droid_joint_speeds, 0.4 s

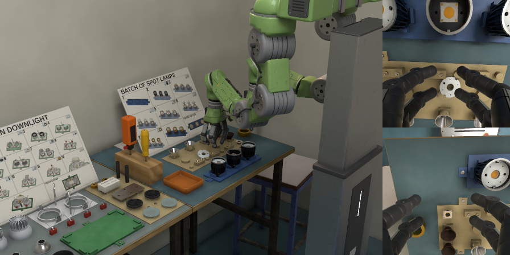R joints -2 -44 77 69 135 127 47, 391 -185 116, 0 0 -100, 0 100 0, 69, tips 18 -43 145, 18 43 145, -18 43 145, -18 -43 145. L joints -28 -11 54 57 43 -124 -18, 445 2 83, 0 0 -100, -1 100 0, 27, tips 19 22 147, 18 -21 146, -18 -21 147, -18 21 146. Torso joints 796. Base. Camera -807 1560 995, 61 -69 -39, -75 -66 0

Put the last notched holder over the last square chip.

[0.00, -0.02, 0.00, 0.02, 0.00, 0.00, 0.00, 0.75, 0.000, 0.034, -0.010, 0.000, -0.041, -0.017, 0.000, -0.039, -0.015, 0.000, 0.042, -0.016, 0.15, 0.64, -0.45, -0.43, -0.20, 0.36, -0.37, 0.76, 0.000, 0.000, 0.000, 0.000, 0.000, 0.000, 0.000, 0.000, 0.000, 0.000, 0.000, 0.000, 0.000, 0.000, 0.000, 0.000]
